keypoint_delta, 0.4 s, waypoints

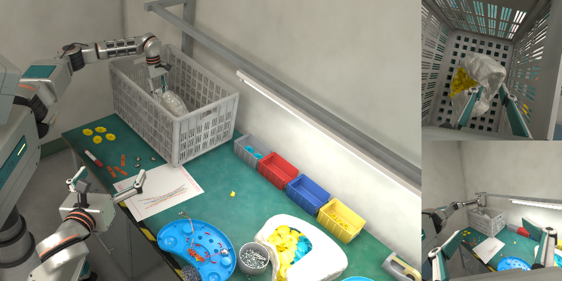R -174 736 714, 20 13 97, 97 -20 -17, 144. L -135 1114 1583, 20 97 -16, -75 5 -66, 40. Camera 1346, 6 65 76, 100 -9 0

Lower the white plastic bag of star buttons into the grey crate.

R500500500501500501501500500 L497413486528500507524488509
